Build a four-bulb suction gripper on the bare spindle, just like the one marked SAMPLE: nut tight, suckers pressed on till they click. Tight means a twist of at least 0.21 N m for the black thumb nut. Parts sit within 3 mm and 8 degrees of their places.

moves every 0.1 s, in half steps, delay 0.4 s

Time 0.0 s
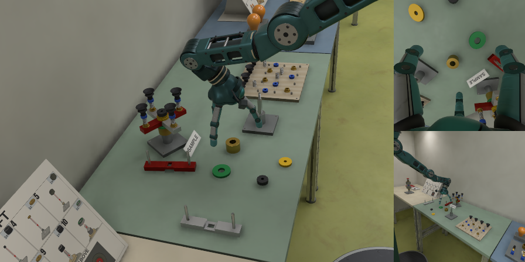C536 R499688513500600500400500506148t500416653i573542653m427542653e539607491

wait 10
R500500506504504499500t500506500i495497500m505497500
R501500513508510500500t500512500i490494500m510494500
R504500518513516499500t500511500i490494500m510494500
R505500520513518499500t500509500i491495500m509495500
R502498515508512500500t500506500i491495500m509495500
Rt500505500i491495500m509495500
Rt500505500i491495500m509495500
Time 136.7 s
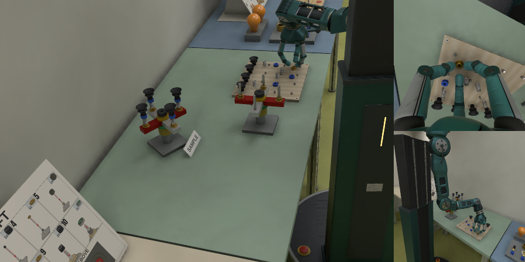C536 R565708633500600500453500412021t500481652i516509653m483510652e604642572

Rt500501499i498499499m502499499
Rt500504498i493496497m506497497
hold
Rt500505498m506497497
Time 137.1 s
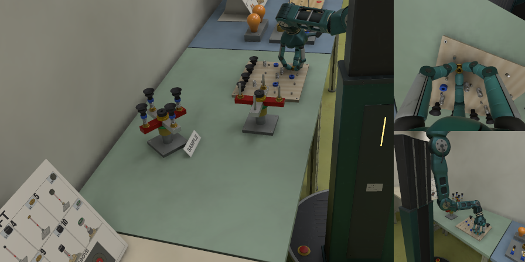C536 R565712633500600500453500412014t500485652i513507652m486508652e603642573

hold
hold
R500498500t500503499i497498498m503498498
R500494500
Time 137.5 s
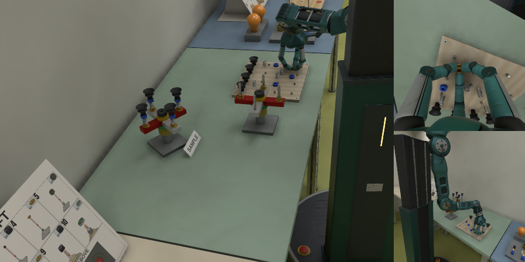C536 R565712633500600500453500412012t500486652i512507652m487508652e603642573

R500488500
R500484500
R500474500
R497464495500496500500
R491448479500488500500
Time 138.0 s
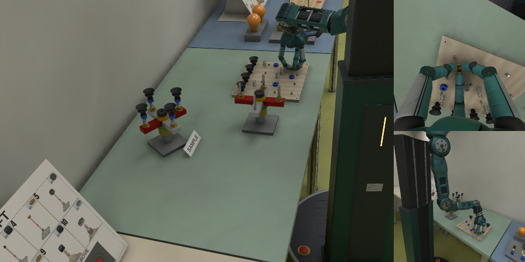C536 R565711633500600500453500412012t500486652i512507652m486508652e603642573

R484438460500480500500
R475436439500470500500
R467440423498460499500t500504498i495497498m505497498
R461446413498456499500
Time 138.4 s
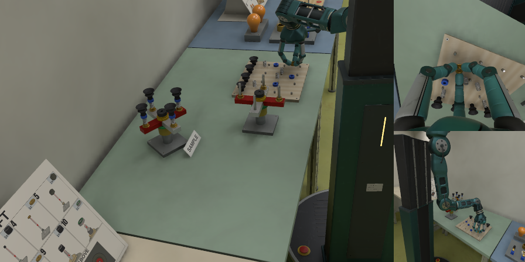C536 R564706632500600500454500411012t500486652i512507652m486508651e604642572

R460452411498454499500i494497497m505496498
R458458408498452499500t500504498
R457462406498450499500
R457466404498450501500
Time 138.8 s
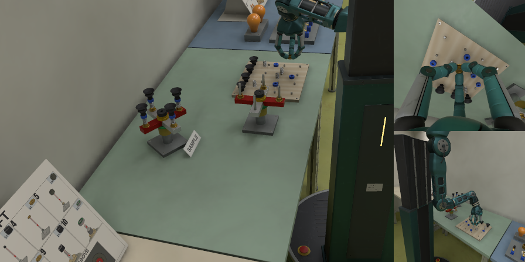C536 R559693621500600501473500404012t500486652i512507652m486508651e609642567

R457468404498450501500
R458470402498448499500
R456472401498448499500
R454474401498450501500
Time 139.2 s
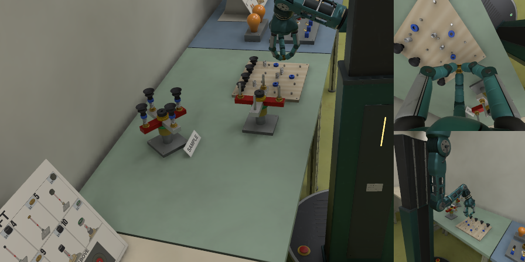C536 R550683602501600501508501400012t500486652i511507652m487508652e612642565

R454474401498450501500
R454476401498448499500
R454478401498448499500
R454480401498448501500
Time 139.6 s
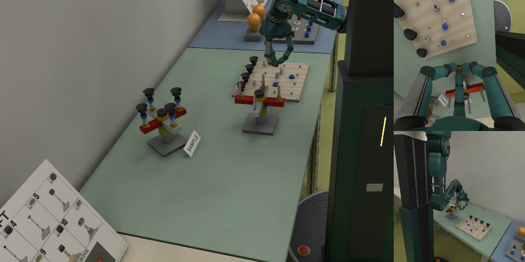C536 R541676581500600501544501410012t500486652i511507652m487508652e610642566

R455480403498450501500
R460484409498454499500
R465488420498460499500
R476498444498470501500
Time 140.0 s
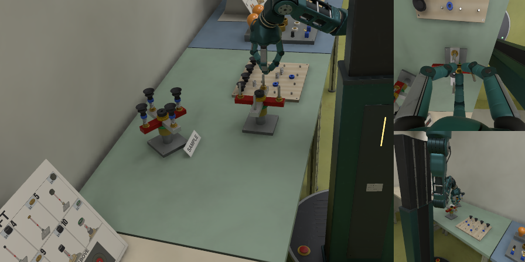C536 R531671560500600501574500432012t500486652i511507652m487508652e601642563

R486506467498482501500
R493506486m506496497
R499502496500498500500
hold
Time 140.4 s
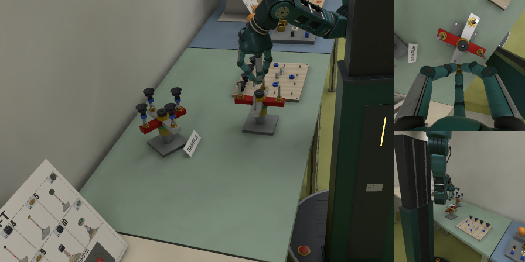C536 R522668541500600501592500461012t500486652i511507652m487508652e592640558

hold
R499510502
R499522504
R499530504
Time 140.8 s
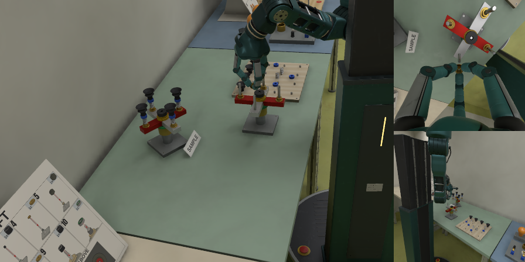C536 R520669537500600500595500469012t500486652i511507652m487508652e591640556

R499530502
R500522500
R500514500
R500512500
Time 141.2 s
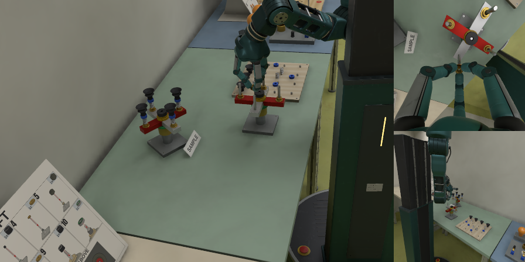C536 R520671537500600500595500469012t500486652i511507652m487508652e591640557

R502512501
hold
hold
Ri495497498m505495497
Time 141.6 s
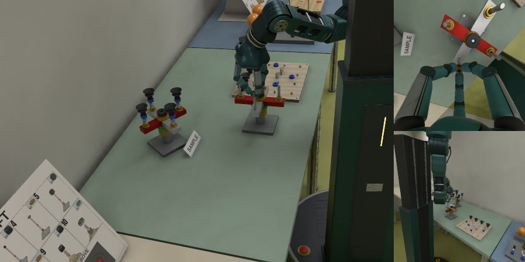C536 R520676537500600500595500469012t500486652i511507652m487508652e593640558

Rm506495497
R499502502m506495497
R499510502m505495496
R500520500m505495496
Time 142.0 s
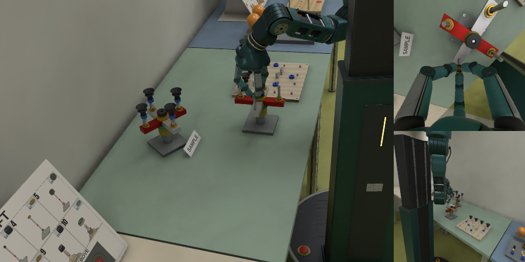C536 R520678537500600500595500469012t500486652i511507652m487508652e594640558

R500528500m505495497
R500534500m505495497
R500538500m505495497
R500536500m505495497
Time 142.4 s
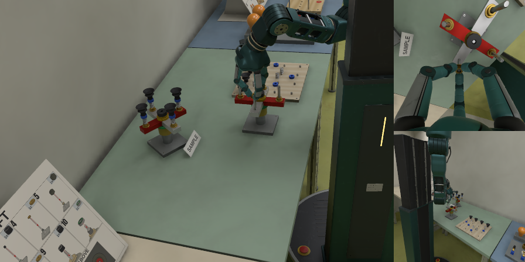C536 R520678537500600500595500469012t500486652i511507652m487508652e594640558

R500524500m505495497
R500512500m505495497
Rm505495497
Rm505495497
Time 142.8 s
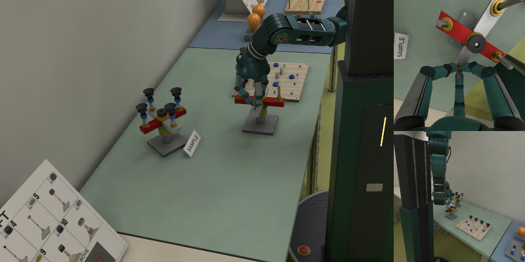C536 R520685537500600500595500469012t500486652i511507652m487508651e595641559

Rm505495497
Rm505495497
Rt500503499i496498498m504496498
R499500502500502500500t500501499i499499499m501499499
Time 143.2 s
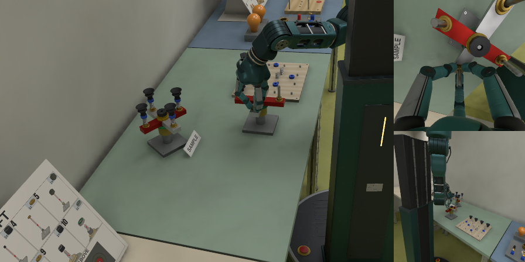C536 R520689537500600500595500469012t500486652i511507652m487508651e596641559

R499500502500506500500t500499500i501500500m499500500
R500500500500506500500t500499500i501501500m499501500
R500496500500504500500t500498500i502501500m499501500
R500482500t500497500i502501500m498501500
R500464500500502500500t500494500i506504500m495503500
R502444501t500494500i507504500
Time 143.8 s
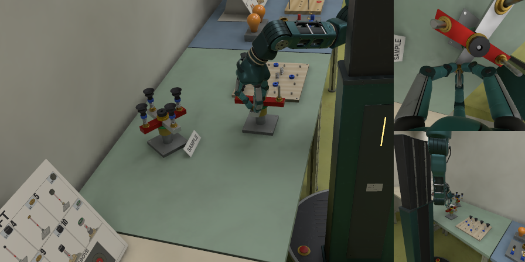C536 R520689537500600500594500467014t500485652i512507652m485508652e596641559

R501426504500504500500t500495500
R500418525500518500500m498501501
R502424548500536500500t500499501
R505448568501552498500
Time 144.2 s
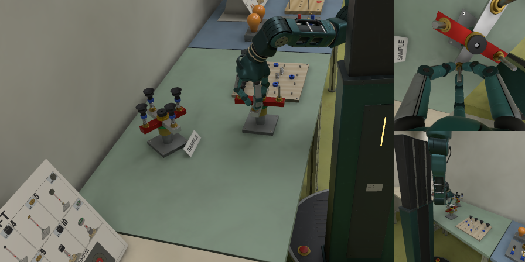C536 R520685537500600500594500465020t500481652i515509652m483510652e595641559

R504474578501562498500
R505496584501566498500
R505508584501566498500
R505516584502566501500
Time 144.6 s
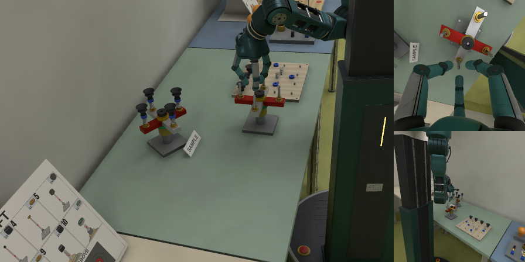C536 R520669542499600500588501452030t500477652i520512652m479512652e591640558

R505522584502566501500
R505530584501566498500
R505534584500566500500
R505538584501566502500
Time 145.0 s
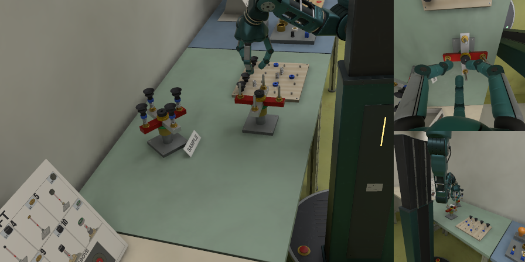C536 R522666559500600499557499418031t500477653i520512652m479512653e588639560

R505542582503566503500
R505550582501566502500
R505556582499564502500
R504562580500562500500
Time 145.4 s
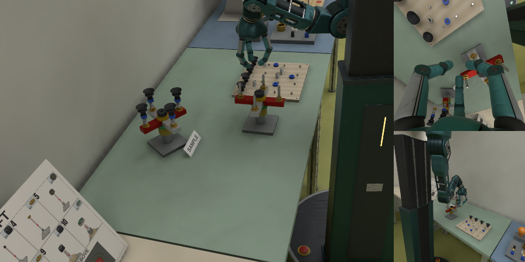C536 R523672577499600499511499401031t500477653i520512652m479512653e586639564

R503568573501558496500
R503572559499546496500
R503568542499532498500
R503554521500518500500
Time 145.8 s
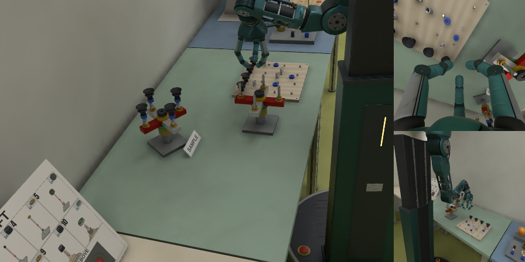C536 R524683595497600500463499407031t500477653i520512652m479512653e583638570

R500538506
R500520500502502501500
hold
hold
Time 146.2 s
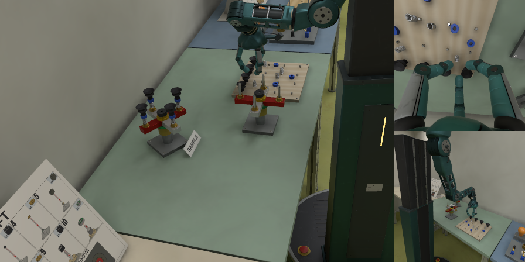C536 R525698608500600499434500425031t500477653i520512652m479512653e577635576

R500500500
R500502500t500504500i498499500m503498500
R500510500t500506500i496498500m505497500
R500520500t500506500
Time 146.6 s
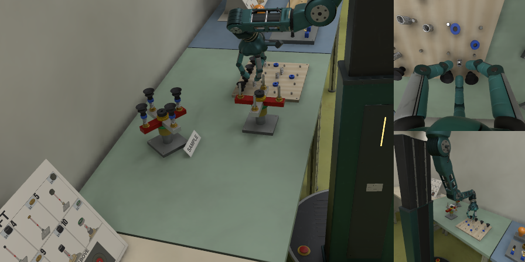C536 R525703609500600500431500427031t500477653i520512652m479512653e575634577

R500526500t500506500i496498501m505497500
R500528500t500506500i496498501m505497500
R500520500t500506500i496497500m505497500
R500512500t500506500i494497500m505497500
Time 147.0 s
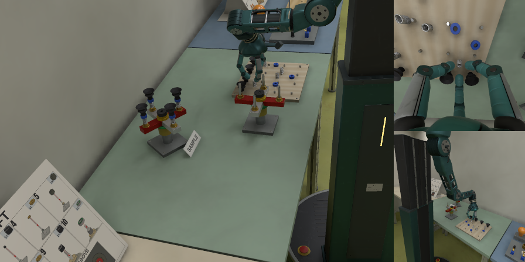C536 R525705609500600500431500427023t500481653i518510652m482510653e575634577

R500506500t500506499i494497499m505497499
Rt500503498i496498498m504498498
Rt500506496i492495495m508495495
Rt500509495i488493493m512493493
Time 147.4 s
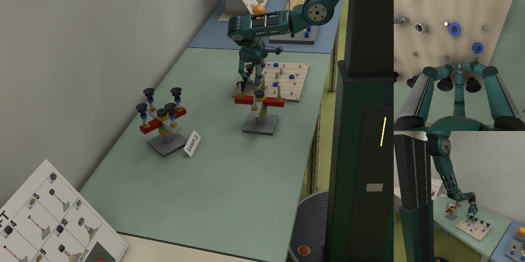C536 R525710609500600500431500427011t500488653i514508653m488507653e574633577

Ri488493493m512493493
hold
R500498500
R500484500
R501466498500498500500
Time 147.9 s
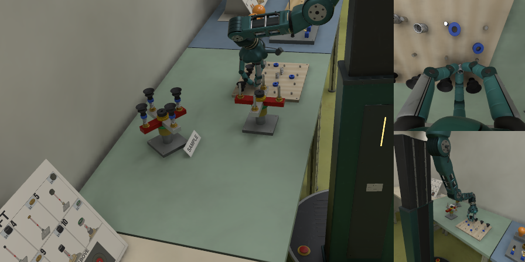C536 R525710609500600500431500427008t500490652i513507653m489506653e573633577

R502444492500492500500
R503428482500484500500
R506418462500470500500
R506414446500456500500
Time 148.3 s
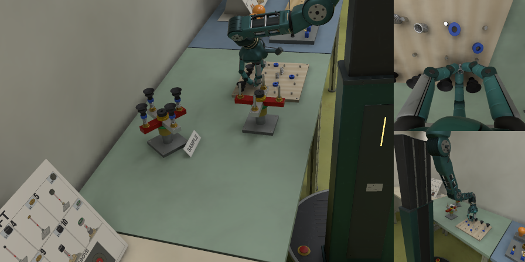C536 R525709609500600500431500427008t500490652i512507653m489506653e574633577

R508420432500444500500
R508428423501436498500
R508436422501434498500
R508444422500434500500
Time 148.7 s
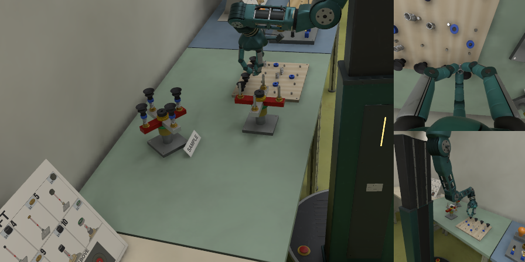C536 R526695605500600500441500419008t500490652i512507653m489506653e579636574

R509452420498432499500
R508458422498434499500
R509466428500440500500
R508476438500448500500
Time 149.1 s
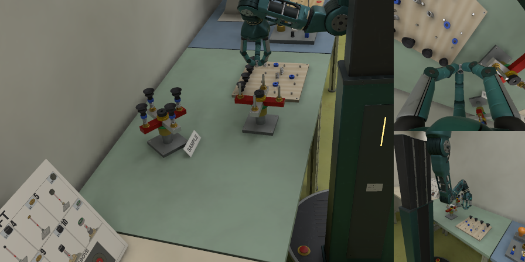C536 R527679589500600501480500402008t500490652i512507653m489506653e587639568

R505490458498464499500
R502502476498480499500
R501506488498490499500
hold
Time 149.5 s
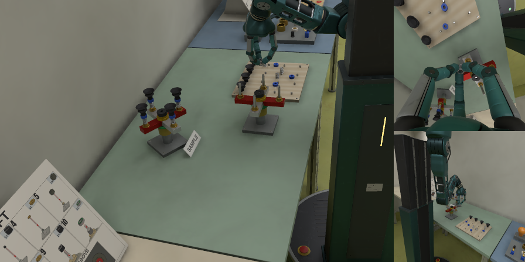C536 R529670573500600501527501404008t500490652i512507653m489506653e593640564

hold
hold
R498508501
R498516501
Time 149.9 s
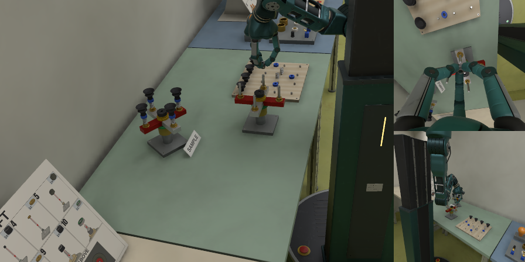C536 R529669567500600500545500411008t500490652i512507653m489506653e595641563

R500520500
R500520500
R500518500
R500514500
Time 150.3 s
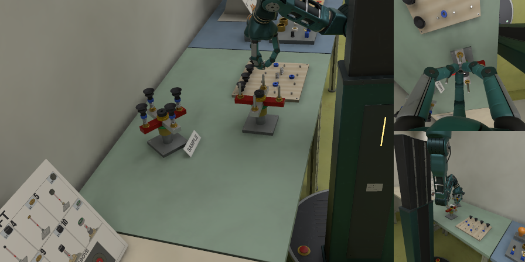C536 R529670567500600500545500411008t500490652i512507653m489506653e595641563

R500512500
R500512500
R500516500
R502520501
